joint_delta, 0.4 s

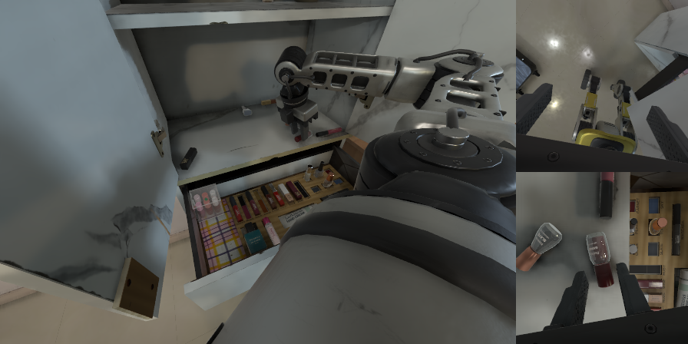R joints 80 95 -80 113 -106 101 -59, 305 -519 1001, -9 -33 -94, -97 26 0, 34. L joints 138 36 -101 89 -51 108 -119, 385 165 1270, 0 -2 -100, 9 -100 2, 110. Torso joints 438. Base. Head -50 45. Camera 92 -62 1314, 45 -54 -71, -77 -64 0

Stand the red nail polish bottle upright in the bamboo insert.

R485499487501492476511500 B500500500 E501500
